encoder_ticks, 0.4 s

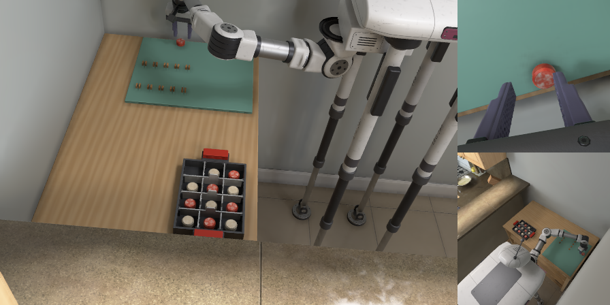R joints -17 102 92 86 75 83 -152, 746 -282 77, -1 -11 -99, 99 -11 0, 42. Torso joints 597. Base. Camera 602 1287 1140, -4 -68 -74, -100 -3 8
1857,3207,3097,3029,2903,2990,315,42,597,0,0,2048

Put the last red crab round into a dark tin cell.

1895,3183,3120,2998,2927,2965,329,42,597,0,0,2048
